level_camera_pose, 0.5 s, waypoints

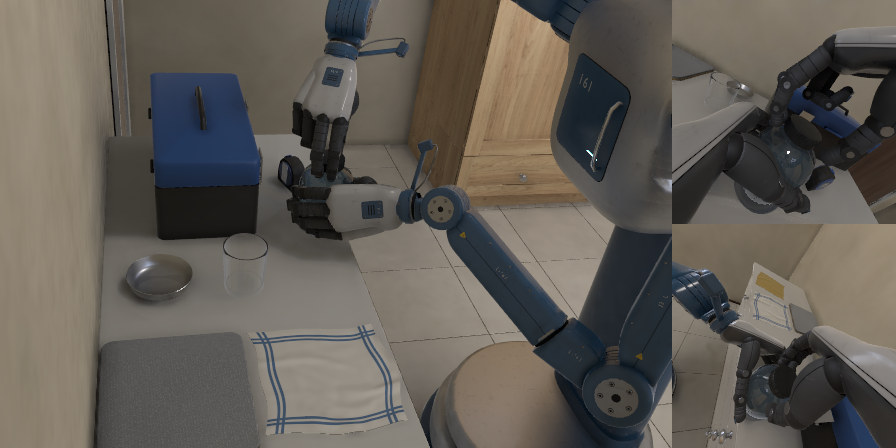R 68 707 1239, 1 100 0, -25 1 -97, 72, tips 22 20 177, 34 113 178, 9 113 178, -14 57 94, -30 55 84. L 54 784 1248, -48 38 79, 86 1 51, 105, tips 22 5 178, 29 -120 178, 5 -124 178, -18 -125 173, -39 -122 155. Camera 864, 6 57 82, 99 -11 0
R517677560501600500475501403072t500500500i500500500m500500500r500500500l500500500 L513696562452538579586501551105t500500500i500500500m500500500r500500500l500500500

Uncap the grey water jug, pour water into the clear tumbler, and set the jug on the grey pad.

R517676560501600501434501425072r500500499 L513696562452538579586500551090t497461503i499524498m500513499r501507500l501506501
